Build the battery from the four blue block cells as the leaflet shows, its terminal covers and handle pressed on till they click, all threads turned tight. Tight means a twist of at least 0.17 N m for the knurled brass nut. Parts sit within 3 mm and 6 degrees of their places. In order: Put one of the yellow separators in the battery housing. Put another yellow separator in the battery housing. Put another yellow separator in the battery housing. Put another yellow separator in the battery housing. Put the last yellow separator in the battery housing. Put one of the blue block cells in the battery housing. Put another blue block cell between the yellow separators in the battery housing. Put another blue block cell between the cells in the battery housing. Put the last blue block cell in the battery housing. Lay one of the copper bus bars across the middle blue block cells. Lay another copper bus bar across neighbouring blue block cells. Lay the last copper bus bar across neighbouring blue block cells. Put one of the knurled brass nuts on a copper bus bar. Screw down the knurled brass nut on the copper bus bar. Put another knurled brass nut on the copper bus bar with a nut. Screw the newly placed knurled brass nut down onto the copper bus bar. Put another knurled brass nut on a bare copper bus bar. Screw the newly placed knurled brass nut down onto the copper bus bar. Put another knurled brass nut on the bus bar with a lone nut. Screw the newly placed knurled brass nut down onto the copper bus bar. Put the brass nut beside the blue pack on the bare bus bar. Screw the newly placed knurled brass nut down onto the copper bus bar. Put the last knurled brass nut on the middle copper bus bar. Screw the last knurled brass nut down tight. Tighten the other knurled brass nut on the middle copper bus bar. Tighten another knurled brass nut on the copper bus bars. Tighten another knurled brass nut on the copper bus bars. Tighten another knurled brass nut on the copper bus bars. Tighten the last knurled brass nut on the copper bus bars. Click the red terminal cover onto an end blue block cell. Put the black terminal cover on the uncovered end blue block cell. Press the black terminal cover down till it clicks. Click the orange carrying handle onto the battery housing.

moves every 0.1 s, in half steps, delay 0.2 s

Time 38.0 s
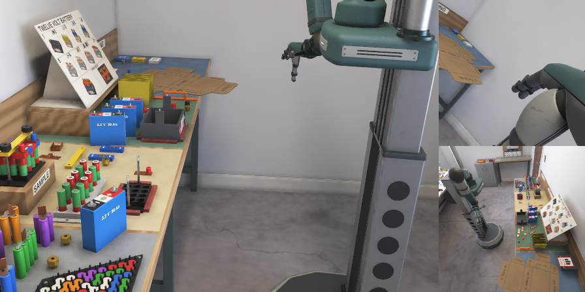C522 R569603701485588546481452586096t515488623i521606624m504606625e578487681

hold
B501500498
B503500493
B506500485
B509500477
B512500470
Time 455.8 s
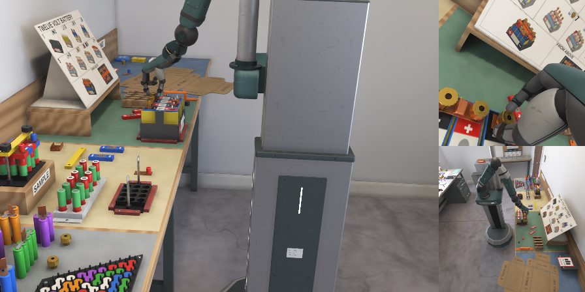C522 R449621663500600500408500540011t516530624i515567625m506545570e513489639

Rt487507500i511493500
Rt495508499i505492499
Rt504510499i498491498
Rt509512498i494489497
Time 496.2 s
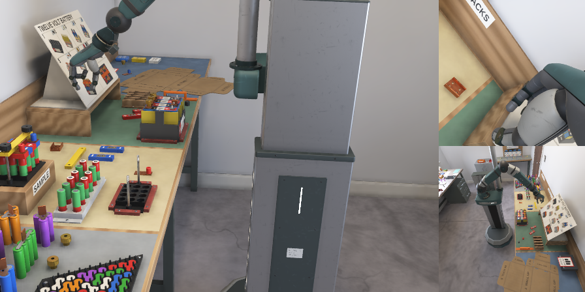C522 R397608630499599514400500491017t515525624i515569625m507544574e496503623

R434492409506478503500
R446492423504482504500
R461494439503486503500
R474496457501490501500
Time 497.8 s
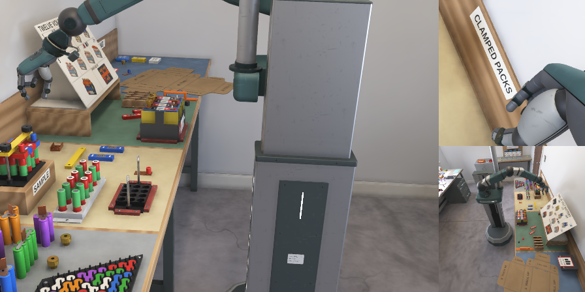C522 R374605592493598520406500466017t515525624i515569625m507544574e486521601

B502500516
B501500530
R501500490 B500500542
B499500553
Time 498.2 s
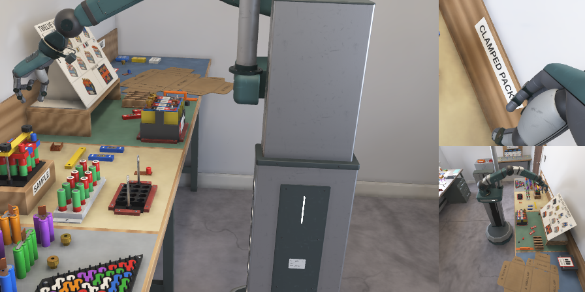C522 R374605586493598519406500465017t515525624i515569625m507544574e485521596

R500498500 B500500562
R500498497 B500500569
B500500574
B500500578
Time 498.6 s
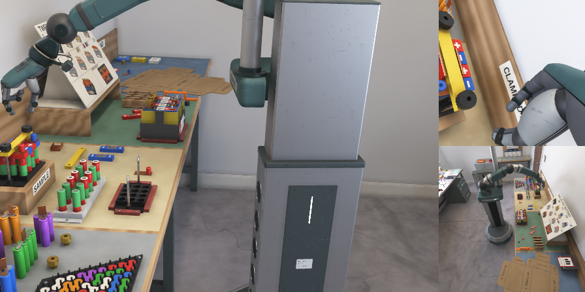C522 R376605557490598518413500451017t515525624i515569625m507544574e485521584

B500500580
B500500580
B500500577
B500500574
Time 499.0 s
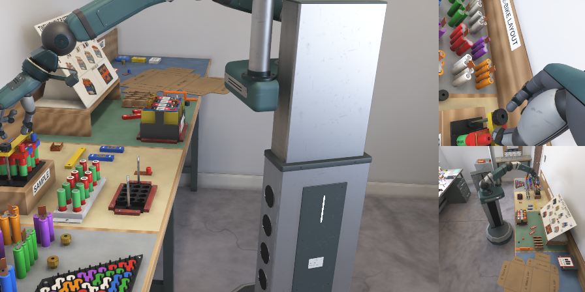C522 R388605515486598515426500433017t515525624i515569625m507544574e488521566

B500500567
B500500559
B500500550
B500500539
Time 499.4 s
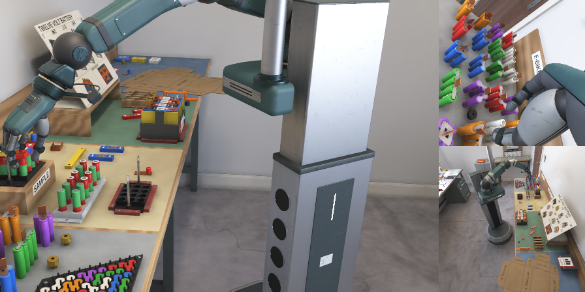C522 R408605479483598512442500419017t515525624i515569625m507544574e494521551

R500500503 B500500527
B500500514
R497500503
hold
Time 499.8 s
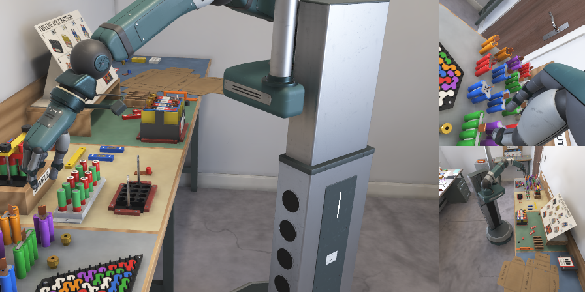C522 R421605462482598510451500413017t515525624i515569625m507544574e499521543

hold
hold
R500516500
R499536501
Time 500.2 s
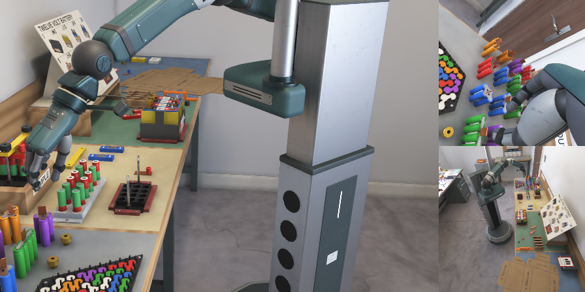C522 R422605461482598510453500412017t515525624i515569625m507544574e499521542

R499558501
R499576501
R499596501
R497608503
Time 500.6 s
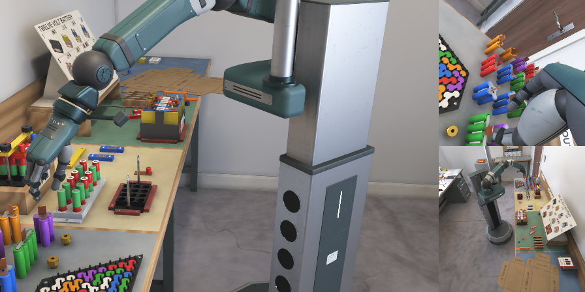C522 R422612461482598510453500412017t515525624i515569625m507544574e498525541

R497602503
R499588501
R499566501500498503500
R499546501
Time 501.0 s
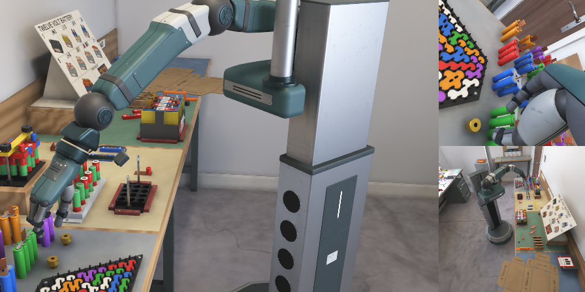C522 R421631461482598511452501412017t515525624i515569625m507544574e496539539

R500522500500500500500
hold
hold
R500500500
